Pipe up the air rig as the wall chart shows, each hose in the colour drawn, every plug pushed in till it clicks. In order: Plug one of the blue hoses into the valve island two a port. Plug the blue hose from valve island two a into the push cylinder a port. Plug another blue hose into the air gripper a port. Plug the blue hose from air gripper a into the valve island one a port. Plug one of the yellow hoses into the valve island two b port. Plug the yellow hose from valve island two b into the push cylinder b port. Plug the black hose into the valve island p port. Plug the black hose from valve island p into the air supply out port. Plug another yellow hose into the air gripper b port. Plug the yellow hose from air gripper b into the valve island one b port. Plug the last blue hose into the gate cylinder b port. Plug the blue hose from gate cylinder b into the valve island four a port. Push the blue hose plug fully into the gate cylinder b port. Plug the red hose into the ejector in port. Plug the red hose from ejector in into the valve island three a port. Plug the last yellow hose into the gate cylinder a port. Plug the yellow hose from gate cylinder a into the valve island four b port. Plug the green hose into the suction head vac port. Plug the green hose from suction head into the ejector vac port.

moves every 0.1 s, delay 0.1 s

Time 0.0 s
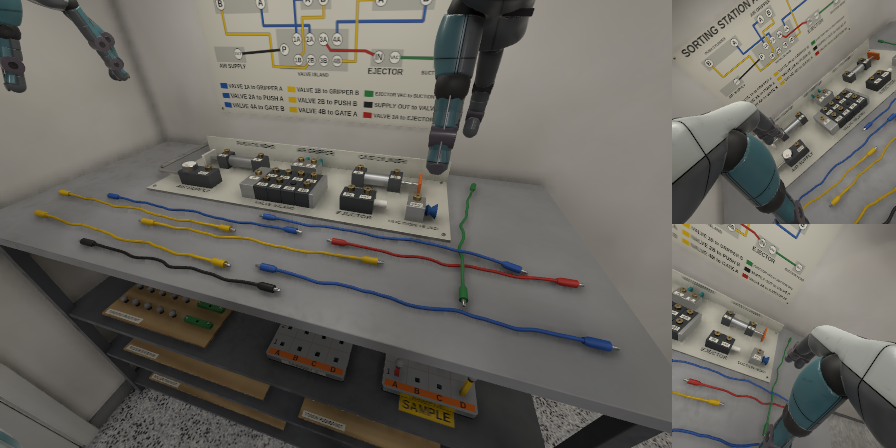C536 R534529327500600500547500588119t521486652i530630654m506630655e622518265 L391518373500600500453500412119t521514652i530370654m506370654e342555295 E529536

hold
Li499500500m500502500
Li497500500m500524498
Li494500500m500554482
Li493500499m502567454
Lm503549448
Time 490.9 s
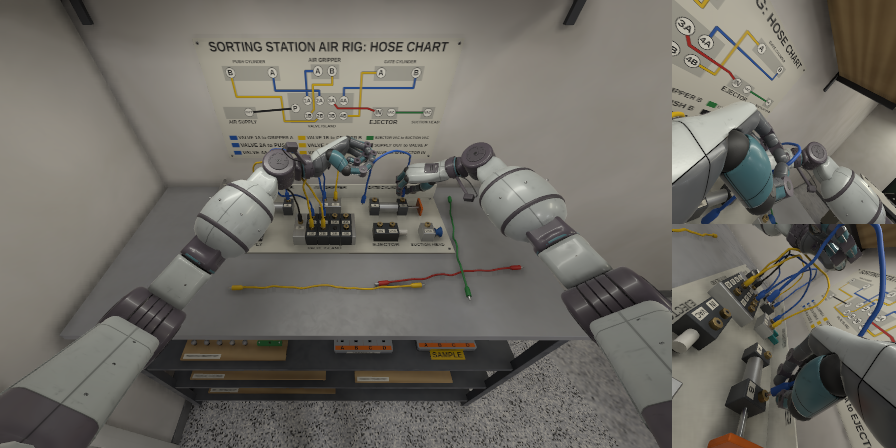C545 R560647433479587544405472511000t520550652i534574655m508561652e619608301 L525602402592520468464521409000t524452634i528434636m509444579e409626301 E500545

R500504500
R501506499
hold
hold
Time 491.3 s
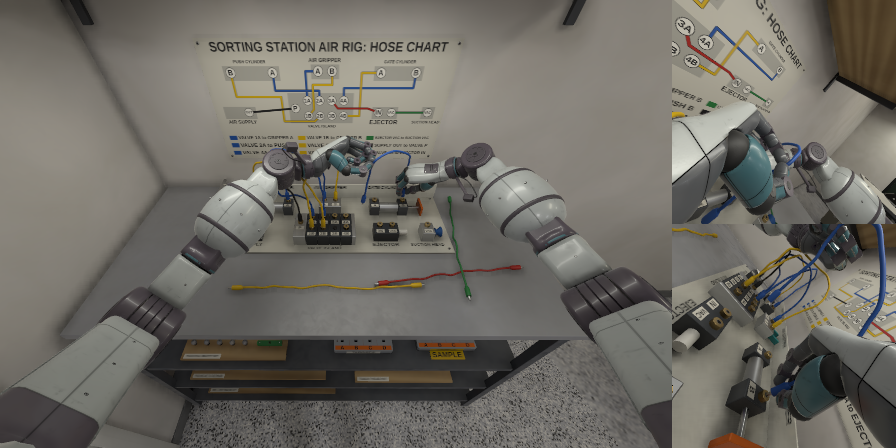C545 R561647433479587544405472510000t520550652i534574655m508561652e619609301 L525602402592520468464521409000t524452634i528434636m509444579e409626301 E500545

hold
R501504499504500503500t505523490i497484494m499493496
R503505498507500507500t505526489i497482494m499492495
R503508498505500506500t505527489m499491495
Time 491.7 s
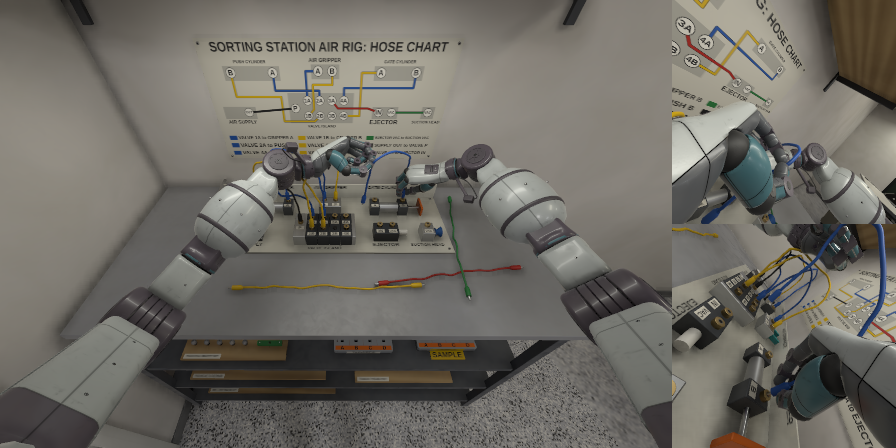C545 R561648433478586546405470510000t520550652i534574655m508561652e619610300 L525602402592520468464521409000t524452634i528434636m509444579e410626301 E500545

R502510500501500504500
R501511502499500502500
R501513502498500502500
R501515502498500502500
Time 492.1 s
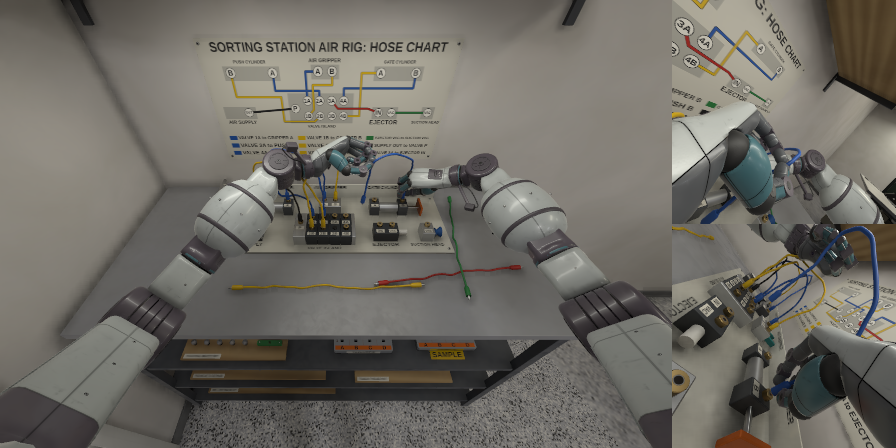C545 R561649433472582549407463509000t519552651i535575655m507561652e618613298 L525602402592520468464521409000t524452634i528434636m509444579e409626302 E500545

R501516502498500501500
R500515502
hold
hold
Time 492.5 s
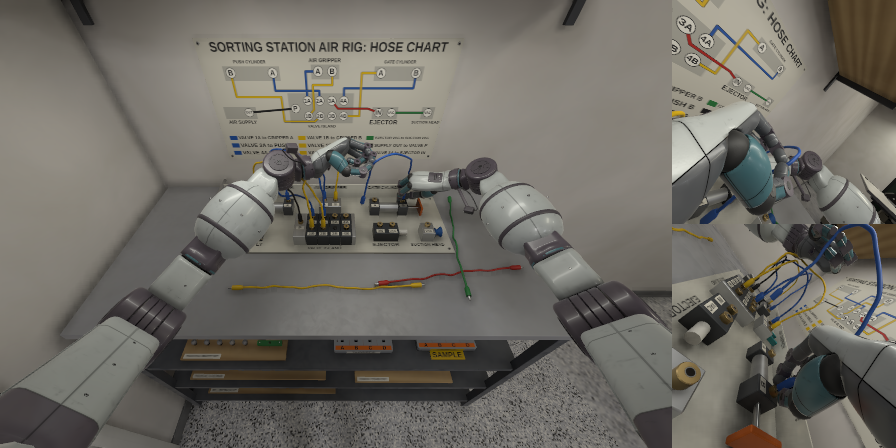C545 R562652433470583547408461509000t519552651i535575656m507561652e616614298 L525602402592520468464521409000t524452634i528434636m509444579e409627301 E500545

hold
hold
hold
hold
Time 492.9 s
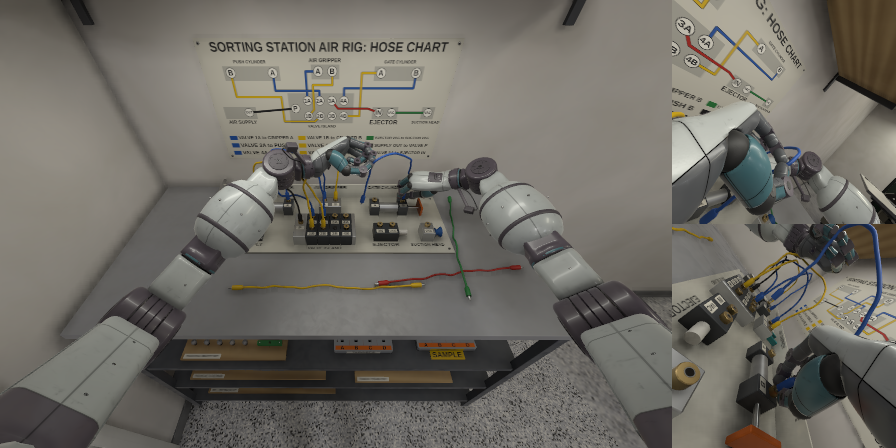C545 R562652433470583547408461509000t519552651i535575656m507561652e617614298 L525602402592520468464521409000t524452634i528434636m509444579e409627302 E500545

hold
hold
hold
hold
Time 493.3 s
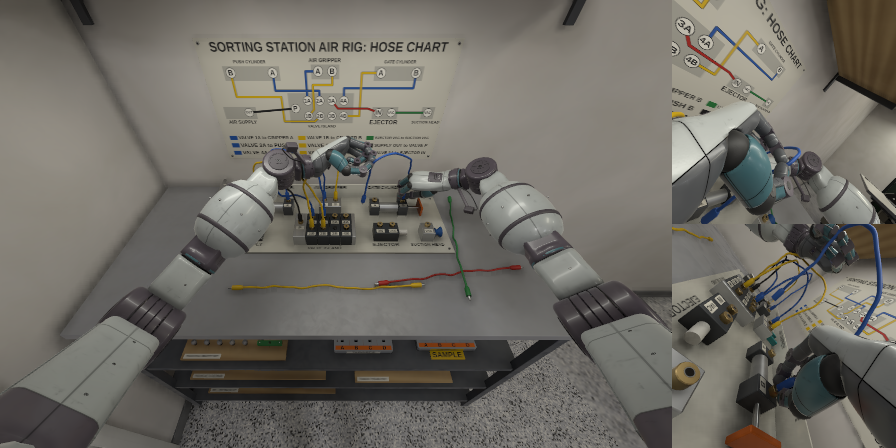C545 R562652433470583547408461509000t519552651i535575656m507561652e617614298 L525602402592520468464521409000t524452634i528434636m509444579e409627302 E500545

hold
hold
hold
hold
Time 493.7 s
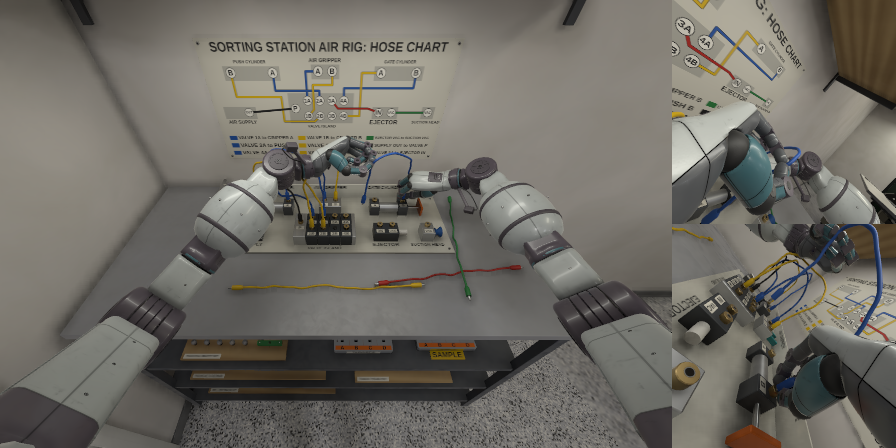C545 R562652433470583547408461509000t519552651i535575656m507561652e617614298 L525602402592520468464521409000t524452634i528434636m509444579e409626302 E500545

hold
hold
hold
hold
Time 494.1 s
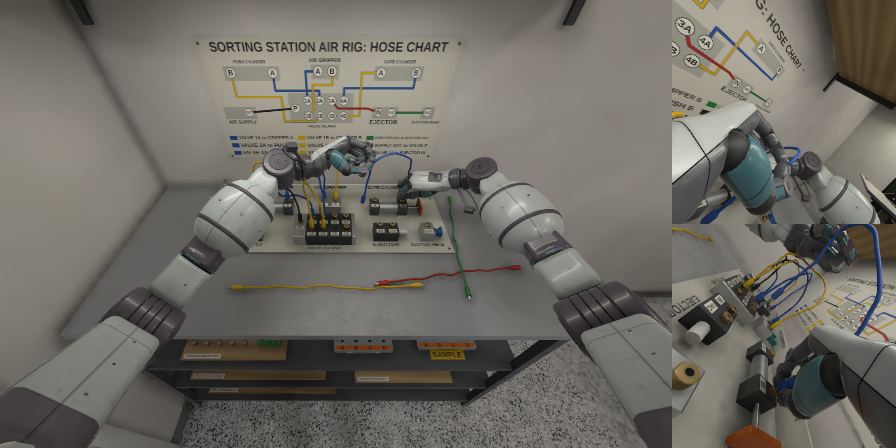C545 R562652433470583547408461509000t519552651i535575656m507561652e617614298 L525602402592520468464521409000t524452634i528434636m509444579e409626302 E500545

hold
hold
hold
R499503500t506523490
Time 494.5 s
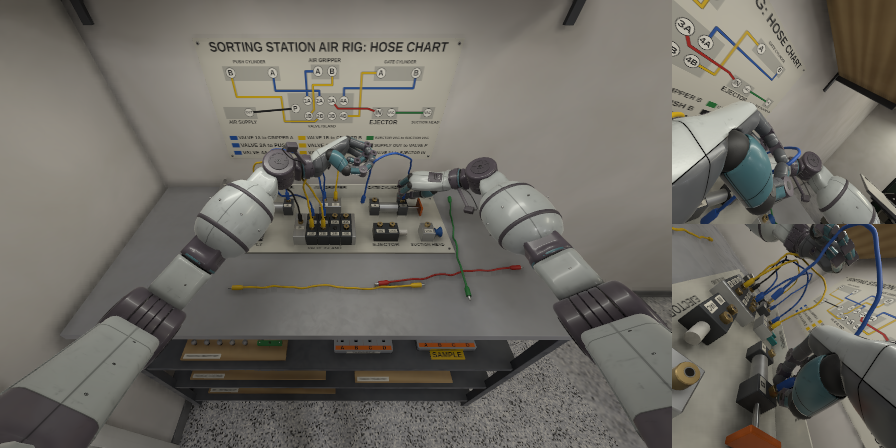C545 R562652433470583547408461509000t519552651i535575656m507561652e617614298 L525602402592520468464521409000t524452634i528434636m509444579e409626302 E500545

R499501499t504511495i497489495m501499498
R499501499t503494500i498498498m501511501
Rt502486502i499503499m501516503
Rt503485502i499504499m501516503
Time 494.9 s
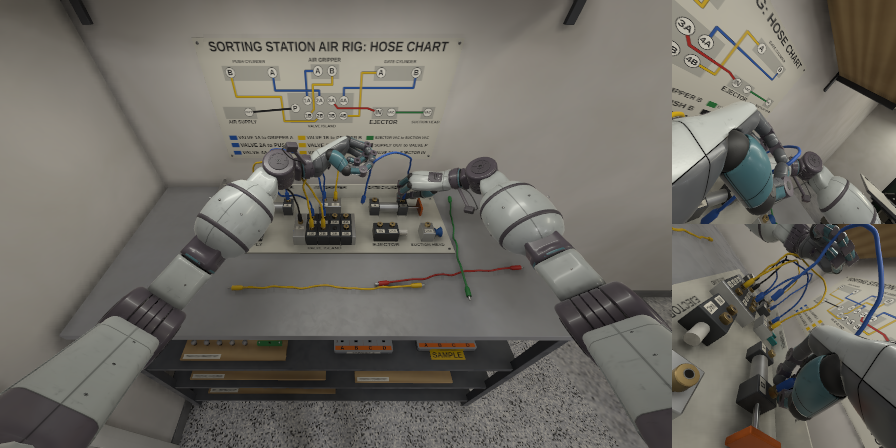C545 R561652432470583547408462509000t519551651i535575655m508563651e617614297 L525602402592520468464521409000t524452634i528434636m509444579e409626301 E500545

R500500500t502487502i499504500m501508502
R500498501499500498500t501494501i500502500
R498495501498500496500t500500501
R497490502496500493500t500502500i500499500
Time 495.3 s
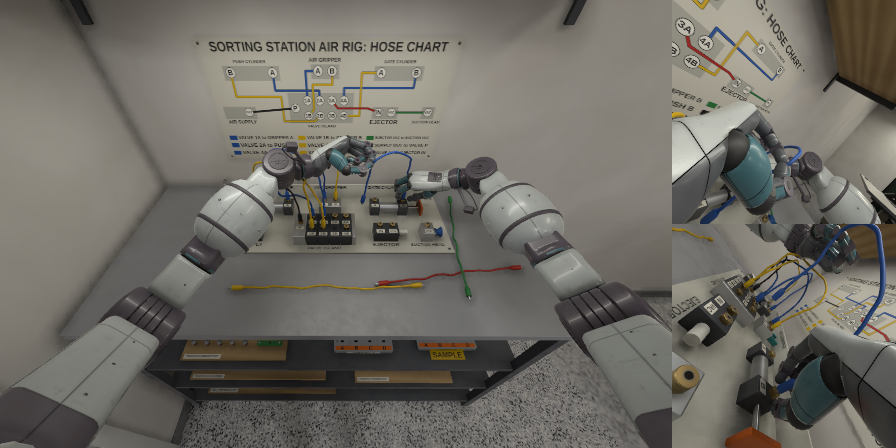C545 R561652432471583547408463510023t522535653i533579654m509578655e617614298 L525602402592520468464521409000t524452634i528434636m509444579e409626301 E500545

R497488501495500491500t500502500
R497486501495500490500
R498488501495500491500
R499492501496500494500
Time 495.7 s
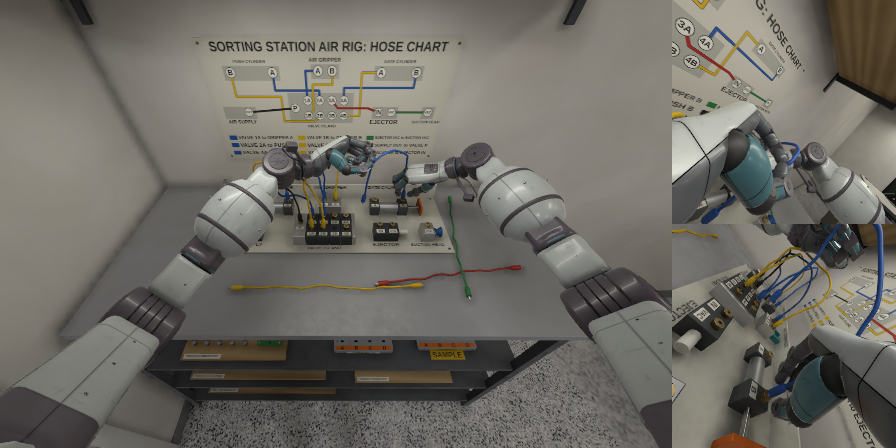C545 R560647433481589542404474511021t522537654i533578654m509578655e619608302 L525602402592520468464521409000t524452634i528434636m509444579e409626301 E500545

R500497500
hold
hold
hold
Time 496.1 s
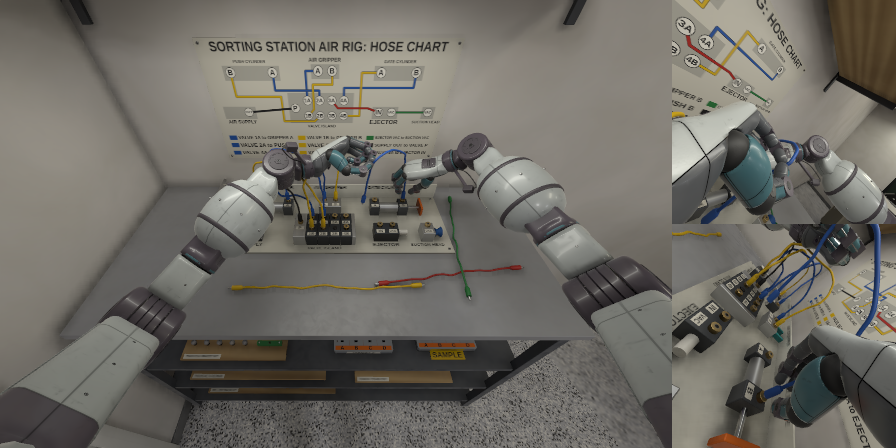C545 R560645433486591539403480512021t522537654i533578654m509578655e619605304 L525602402592520468464521409000t524452634i528434636m509444579e409626301 E500545

hold
R499501500
R498501500
hold
